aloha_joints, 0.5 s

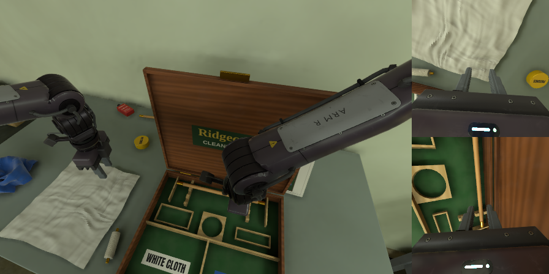R joints 117 17 -127 126 -62 -16 -63, 415 -92 89, 38 -7 -92, 90 -22 39, 26. L joints 115 53 -129 97 -70 12 41, 494 323 102, 0 0 -100, 100 0 0, 36. Torso joints 758. Base. Head 0 46. Camera 137 2 620, 69 0 -72, 0 -100 0
[2.003, 0.923, -2.247, 1.690, -1.220, 0.212, 0.716, 0.33, 2.036, 0.289, -2.224, 2.199, -1.074, -0.279, -1.099, 0.24, 0.758, 0.000, 0.000, 0.000, 0.001, 0.798]

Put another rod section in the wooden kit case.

[2.000, 0.926, -2.249, 1.689, -1.216, 0.210, 0.714, 0.33, 2.134, 0.964, -2.351, 2.419, -1.070, -0.274, -1.636, 0.24, 0.759, 0.000, 0.000, 0.000, -0.001, 0.798]
